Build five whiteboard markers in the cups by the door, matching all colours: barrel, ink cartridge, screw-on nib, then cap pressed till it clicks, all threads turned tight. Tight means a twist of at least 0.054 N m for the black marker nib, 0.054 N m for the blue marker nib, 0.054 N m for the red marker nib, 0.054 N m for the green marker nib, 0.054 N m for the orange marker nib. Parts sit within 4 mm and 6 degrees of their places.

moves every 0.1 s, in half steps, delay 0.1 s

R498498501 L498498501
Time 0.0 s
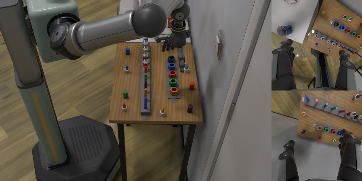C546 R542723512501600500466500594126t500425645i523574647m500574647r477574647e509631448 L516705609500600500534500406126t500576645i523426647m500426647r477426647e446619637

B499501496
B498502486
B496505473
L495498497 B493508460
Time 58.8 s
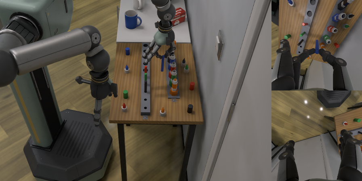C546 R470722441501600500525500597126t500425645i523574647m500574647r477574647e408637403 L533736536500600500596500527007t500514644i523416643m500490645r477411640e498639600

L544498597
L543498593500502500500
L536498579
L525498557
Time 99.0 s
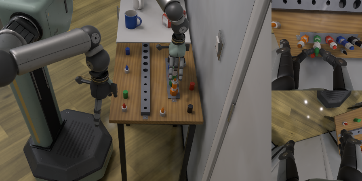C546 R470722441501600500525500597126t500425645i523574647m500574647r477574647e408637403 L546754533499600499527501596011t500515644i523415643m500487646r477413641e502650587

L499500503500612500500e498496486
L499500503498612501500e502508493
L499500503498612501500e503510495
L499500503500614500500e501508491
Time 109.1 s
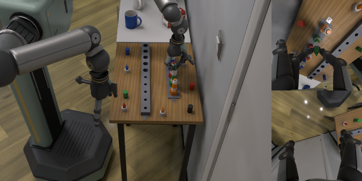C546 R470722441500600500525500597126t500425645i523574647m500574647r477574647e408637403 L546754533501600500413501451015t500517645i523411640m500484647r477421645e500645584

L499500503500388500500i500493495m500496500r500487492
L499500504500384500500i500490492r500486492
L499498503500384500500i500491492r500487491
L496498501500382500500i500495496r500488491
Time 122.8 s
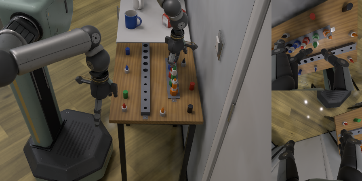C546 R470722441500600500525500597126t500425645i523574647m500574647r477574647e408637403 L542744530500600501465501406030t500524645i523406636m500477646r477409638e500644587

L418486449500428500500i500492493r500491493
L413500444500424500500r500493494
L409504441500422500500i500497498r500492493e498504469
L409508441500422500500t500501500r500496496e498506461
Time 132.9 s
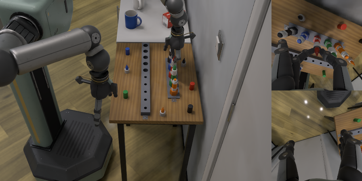C546 R470722442500600500525500597126t500425645i523574647m500574647r477574647e408637403 L546754548500600502515502401010t500516644i523413641m500487646r477421644e502650599

L497500503500612500500
L499500503500614500500
L499498503498606501500
L498498501498566501500
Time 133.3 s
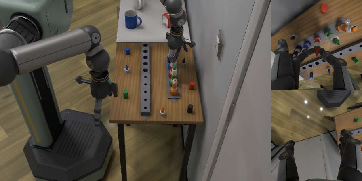C546 R470722442500600500525500597126t500425645i523574647m500574647r477574647e408637403 L546754548501600501427502431010t500516644i523413641m500487646r477421644e501647599

hold
L499498503500502500500
L499498503500500500500
hold
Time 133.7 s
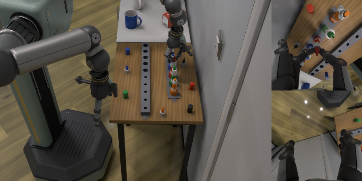C546 R470722441500600500525500597126t500425645i523574647m500574647r477574647e408637403 L546754548501600500415501447010t500516644i523413641m500487646r477421644e501646599

Lt500492497i500499499m500512495r500501501
L496498501500502500500t500497499m500504498r500501500
L496500501500504500500t500501500i500499500m500499500r500500499
L499500503500504500500i500498499r500499500
L499498503500504500500t500501500r500499500
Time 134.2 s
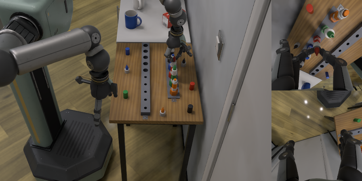C546 R470722441501600500525500597126t500425645i523574647m500574647r477574647e408637403 L546754548501600500414501448013t500516644i523414642m500486646r477422644e501646599

Lt500501500m500499500
L498500501500496500500t500503500m500497500
L498500501500454500500t500504500m500496500
L499498503499408498500m500497500
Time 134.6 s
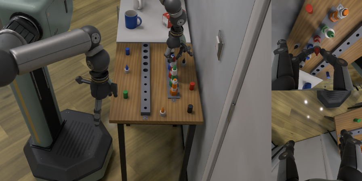C546 R470722441500600500525500597126t500425645i523574647m500574647r477574647e408637403 L546754548501600501416501445016t500518644i523412641m500484646r477421644e501647599

L499498503499386498500t500502500i500494495m500497500r500490494
L499498503500384500500i500490493r500485491
L499500503500380500500i500492494r500483490
L498500501500382500500t500501500r500486490
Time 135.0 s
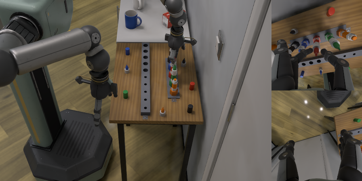C546 R470722442500600500525500597126t500425645i523574647m500574647r477574647e408637403 L546754548501600501485501401022t500521645i523409638m500481646r477411639e503654602

L498498501500382500500i500491492r500490493
L499498503500380500500r500494495e504518499
L497498503500384500500e502510499
L499498503500384500500e501506497
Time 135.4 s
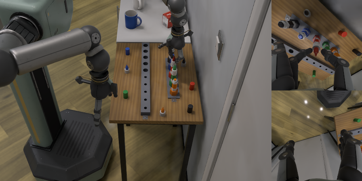C546 R470722441501600500525500597126t500425645i523574647m500574647r477574647e408637403 L546754548499600501568501427023t500522645i523404635m500480646r477398630e504658603

L498500501500384500500i500494495e501502496
L498500501502380499500e501502496
L498498501502380499500e501506497
L499498503499382498500e501504502
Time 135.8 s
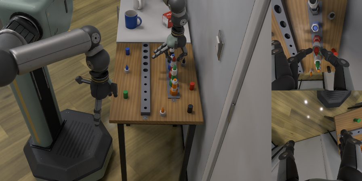C546 R470722441500600500525500597126t500425645i523574647m500574647r477574647e408637403 L546754548499600501600501506023t500522645i523399631m500480646r477398630e504658603

L497498503499382498500e501506502
L497498503500384500500e501504497
L499500503500382500500e501506497
L498498501500382500500e501500496
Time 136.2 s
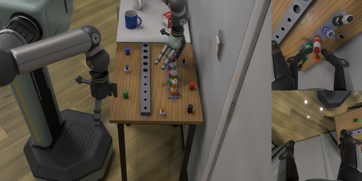C546 R470722442501600500525500597126t500425645i523574647m500574647r477574647e408637403 L546754548499600500558501581023t500522645i523398629m500480646r477398630e504659604

L498498501500382500500
L499496503501384497500e501504497
L497500503502382499500e499498498
L496498501500382500500e500496494
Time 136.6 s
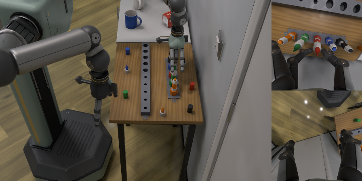C546 R470722442500600500525500597126t500425645i523574647m500574647r477574647e408637403 L546754548500600500474500597023t500522645i523398629m500480646r477398630e504659604

L498498501500382500500e501502496
L499498503500382500500e501500496
L499500503500384500500
L498498501499388498500e503516497
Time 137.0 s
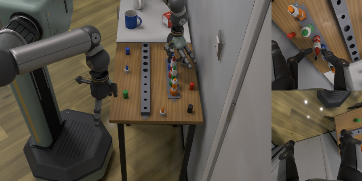C546 R470722441501600500525500597126t500425645i523574647m500574647r477574647e408637403 L546754548500600500414500551023t500522645i523398629m500480646r477398630e504659604

L497498503500428500500
L497498503500476500500
hold
hold
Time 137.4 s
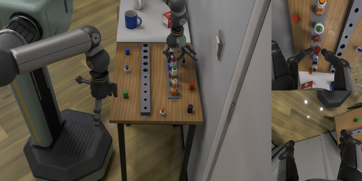C546 R470722442500600500525500597126t500425645i523574647m500574647r477574647e408637403 L546754548500600500400500500023t500522645i523398629m500480646r477398630e504661605

hold
L498500501500502500500t500499500m500501500
L498500501500504500500t500496500m500504500e499492492
Le499486490
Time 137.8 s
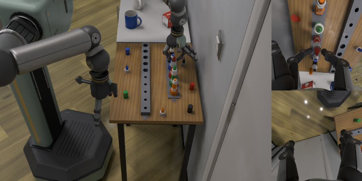C546 R470722442500600500525500597126t500425645i523574647m500574647r477574647e408637403 L546754548500600500400500501022t500521645i523398629m500481646r477398630e504660605

L498496501500512500500t500496500m500504500
L498496501500552500500t500496500m500504500
L499500503500592500500t500496500m500504500e497478490
L497500503500610500500t500496500
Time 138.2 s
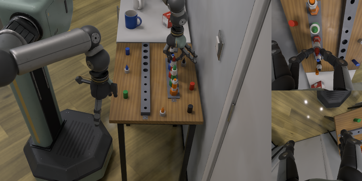C546 R470722442501600500525500597126t500425645i523574647m500574647r477574647e408637403 L546754548500600500407500537014t500517645i523398629m500485646r477398630e503656603

L498498501498616501500t500497499i500501500m500505498r500501501
L499498503498616501500t500493497i500504503m500512495r500504504
L499498503500618500500t500490496i500506505m500517492r500506505
L499498503500616500500i500506505r500507505
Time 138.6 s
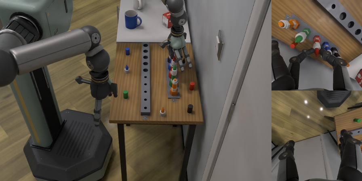C546 R470722441500600500525500597126t500425645i523574647m500574647r477574647e408637403 L546754548500600500459500591012t500516645i523400631m500486646r477400631e503653602

L499498503500616500500t500489496i500506505m500518493r500506505e494474481
L497498503500616500500i500506505r500506505
L497498503500618500500i500507505m500517493r500507504e499496492
L498500501500616500500i500507504r500506504e504512499
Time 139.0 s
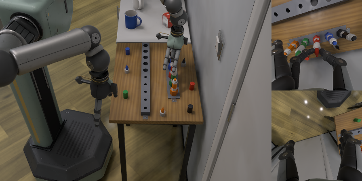C546 R470722441501600500525500597126t500425645i523574647m500574647r477574647e408637403 L546754548500600500553500585010t500515645i523407637m500487646r477408638e501647600

L501500502500616500500i500505503r500504503e503510497
L499498503500618500500i500505503r500507504e502502493
L499498503500616500500i500507504r500505503e503504495
L498498501500618500500i500506503r500501501e503506495
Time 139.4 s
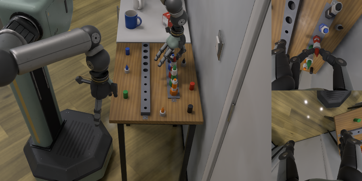C546 R470722442500600500525500597126t500425645i523574647m500574647r477574647e408637403 L546754548500600500597500524010t500515645i523413641m500487646r477414642e502648600

L498500501500616500500r500501501e500502494
L498498501500616500500i500503501r500501500e501504496
L498498501498616501500i500503501r500499499e501504497
L498500501498616501500e501500496
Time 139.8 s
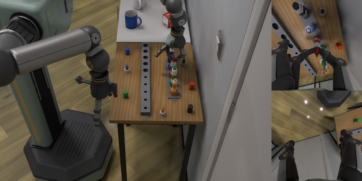C546 R470722441500600500525500597126t500425645i523574647m500574647r477574647e408637403 L546754548500600500574500432010t500515645i523420644m500488646r477416643e502648600

L499498503500616500500i500502501r500501500e501502496
L498498501500618500500e501504496
L498498501500616500500e501502496
L498498501500616500500m500516493r500504502e501502497
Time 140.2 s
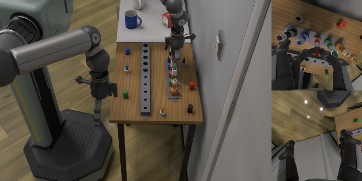C546 R470722441500600500525500597126t500425645i523574647m500574647r477574647e408637403 L546754548500600501496501400010t500515645i523422645m500488646r477417643e502648599

L497498503498616501500
L497500503498616501500r500504502
L498498501500610500500
L498498501500568500500
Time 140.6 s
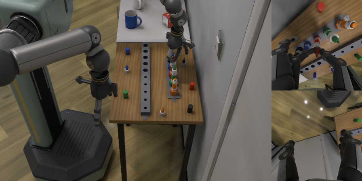C546 R470722442500600500525500597126t500425645i523574647m500574647r477574647e408637403 L546754548500600500422501438010t500515645i523422645m500488646r477421645e501645597

hold
Lt500491496i500501500m500513494r500502500
L497500505500500500500t500494498m500508497
Lt500495498i500499500m500506498r500499499
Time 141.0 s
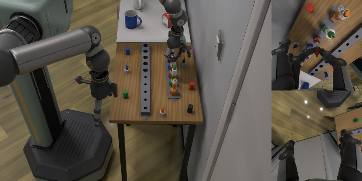C546 R470722441500600500525500597126t500425645i523574647m500574647r477574647e408637403 L546754548500600500416501446010t500515645i523423645m500487646r477423645e500644597

L499498503t500496499i500498499m500505499
L498498501500502500500t500499499i500499500m500502499r500499500
Lt500501500i500501500m500501500r500501501
L499498503500504500500m500500499
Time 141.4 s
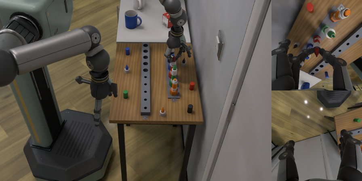C546 R470722441500600500525500597126t500425645i523574647m500574647r477574647e408637403 L546754548500600501415501447013t500516645i523421645m500486647r477422645e500644597

L499498503498504501500t500501500
L499498503498504501500t500501500m500499500
L499498503500496500500t500503500m500497500
L498498501500454500500t500505500m500495500
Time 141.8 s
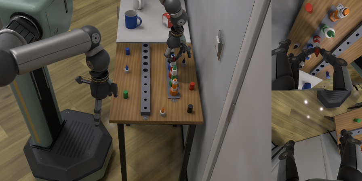C546 R470722442500600500525500597126t500425645i523574647m500574647r477574647e408637403 L546754548500600500415500448015t500518645i523423645m500485646r477423645e500644597

L497500499500408500500t500504500i500497499m500496500r500497498e512542517
L499500503500386500500t500502500i500488494m500497500r500486492
L499500504502384499500i500486492r500481489
L499498503502384499500i500486492r500483490
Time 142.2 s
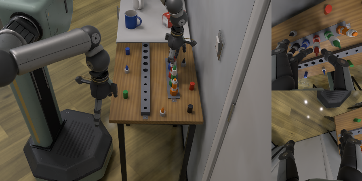C546 R470722442500600500525500597126t500425645i523574647m500574647r477574647e408637403 L546754548500600500476500403023t500521645i523414641m500481646r477412640e502652601

L496498501500384500500i500487491r500487491
L498498501499384498500i500490493r500492494e504520505
L498498501499384498500i500492493r500494495
L498498501500386500500
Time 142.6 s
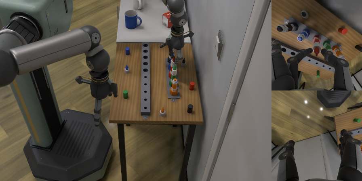C546 R470722441501600500525500597126t500425645i523574647m500574647r477574647e408637403 L546754548500600500559500419023t500521645i523401632m500481646r477399630e503656604

L499500503500384500500i500497497e504518494
L498498501500382500500e501500491
L496498501500382500500
L496498501500384500500e502504493
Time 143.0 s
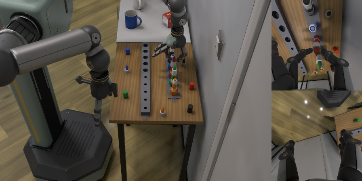C546 R470722441500600500525500597126t500425645i523574647m500574647r477574647e408637403 L546754548500600500600500494023t500521645i523398629m500481646r477398630e504659604

L499500503500382500500i500499500e502504493
L501496502500384500500e500496494
L497500503500382500500
L498498501500382500500e501502496
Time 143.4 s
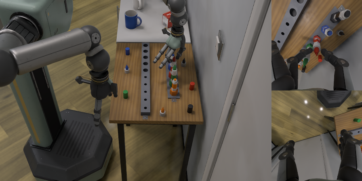C546 R470722441500600500525500597126t500425645i523574647m500574647r477574647e408637403 L546754548500600500568500573023t500521645i523397629m500481646r477398630e504659604

L497500503500384500500e501500496
L498496501500384500500e501498491
L497500503500384500500e502504493
L499498503500382500500e501506497
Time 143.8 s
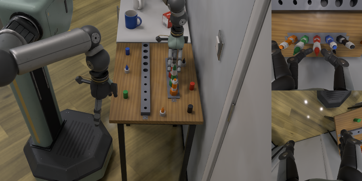C546 R470722441501600500525500597126t500425645i523574647m500574647r477574647e408637403 L546754548500600500487500599023t500521645i523397629m500481646r477398630e504658604

L499498503500384500500e501500496
L498498501500384500500e501500491
L496498501500382500500e501502496
L496500501502382499500e501508497
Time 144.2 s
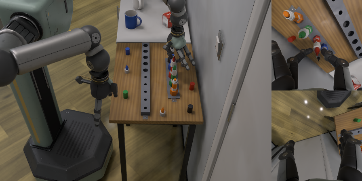C546 R470722441500600500525500597126t500425645i523574647m500574647r477574647e408637403 L546754548500600500415500553023t500521645i523397629m500481646r477398630e504658604

L499498503502392499500
L498498501500432500500
hold
hold
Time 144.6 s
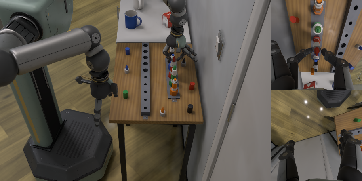C546 R470722442500600500525500597126t500425645i523574647m500574647r477574647e408637403 L546754548500600500400500503023t500521645i523397629m500481646r477398630e504661605

L499498503499500498500
hold
hold
L498498501500502500500t500498500m500501500
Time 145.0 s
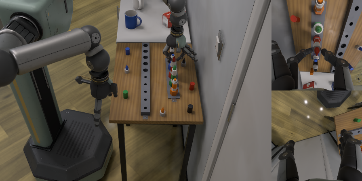C546 R470722442500600500525500597126t500425645i523574647m500574647r477574647e408637403 L546754548501600500400501503023t500521645i523397629m500481646r477398630e504661605

L498500501500504500500t500495500m500504500
L499500503500504500500t500495500
L499498503500512500500t500495500m500504500e499490492
L499498503500550500500t500495500m500504500
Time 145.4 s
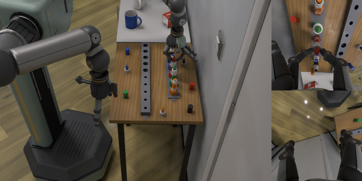C546 R470722442500600500525500597126t500425645i523574647m500574647r477574647e408637403 L546754548500600500400500508015t500517645i523397629m500484646r477398630e504660605

L496498501500592500500t500499500m500501500
L496498501498612501500t500495498i500501501m500508497r500501501
L499500503500616500500t500491496i500505504m500514494r500504503e498478486
L501498502500616500500t500489495i500508506m500517492r500507506
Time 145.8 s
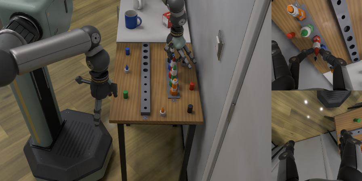C546 R470722442500600500525500597126t500425645i523574647m500574647r477574647e408637403 L546754548500600500434500575012t500515645i523398630m500486646r477399631e503655603

L498498501500616500500i500507506m500516493r500507506e496472480
L496498501500614500500t500489496i500506505r500506505
L497498503500614500500i500507505m500516494r500507505
L499498503500614500500e498490488
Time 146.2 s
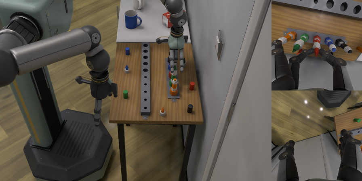C546 R470722441500600500525500597126t500425645i523574647m500574647r477574647e408637403 L546754548500600500515500599010t500515644i523407637m500486646r477407637e502650601

L499498503498616501500r500504503
L499498503499616503500i500505503r500504502e501500491
L499498503500614500500i500506504r500504502e503506495
L498500501500614500500e503508495
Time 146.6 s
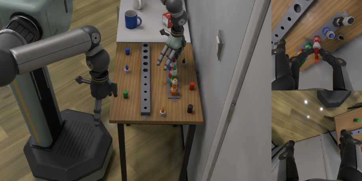C546 R470722441501600500525500597126t500425645i523574647m500574647r477574647e408637403 L546754548499600500585501552010t500514645i523413641m500486646r477413641e502649600

L498500501500616500500i500504502r500504502e502506493
L498498501500616500500i500501500r500505503e503506495
L498498501500616500500e501506497
L499498503500614500500i500502501r500504502
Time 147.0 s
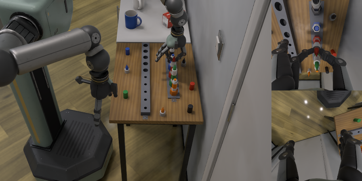C546 R470722441500600500525500597126t500425645i523574647m500574647r477574647e408637403 L546755548499600500595501468010t500514645i523417643m500486646r477417643e502649600

L499498503500614500500e501502496
L498498501498614501500e503510501
L498500501498616501500
L499498503500616500500i500501500r500502500e501500496
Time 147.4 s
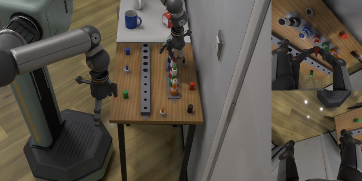C546 R470722442500600500525500597126t500425645i523574647m500574647r477574647e408637403 L546755548500600500538500408010t500514645i523419644m500486646r477420644e502649600

L496498501500618500500e503508497
L496500501498616501500
L499498503498614501500i500502501r500501501e497488490
L499498503500616500500
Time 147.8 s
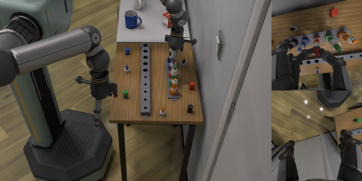C546 R470722442500600500525500597126t500425645i523574647m500574647r477574647e408637403 L546755548500600500453500412010t500514645i523420644m500486646r477422645e501648599

L498498501500608500500
L497498503500566500500
L499498503500524500500
L499498503t500491496i500501500m500514494
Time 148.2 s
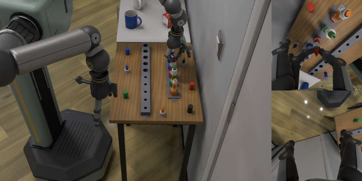C546 R470722441501600500525500597126t500425645i523574647m500574647r477574647e408637403 L546755548500600501415501447010t500514645i523422645m500486646r477422645e501644597

Lt500495498m500509497
Lt500497499m500505498
L499498503498502501500t500499500i500499500m500502500
Lt500499500m500500499
L499498503500504500500t500500499m500499500
